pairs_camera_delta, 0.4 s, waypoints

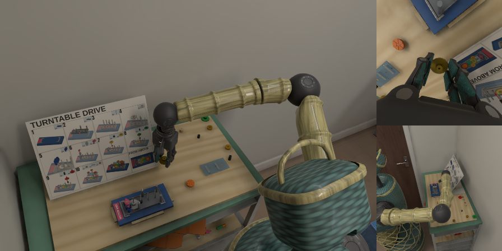R -92 125 1209, -8 69 71, -88 -38 27, 35. Camera 1059, 8 -70 -71

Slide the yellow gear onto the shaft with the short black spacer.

position x=-68 y=+84 z=-127 rotation rx=-0.6 ry=+4.3 rz=+4.3 grip=-3
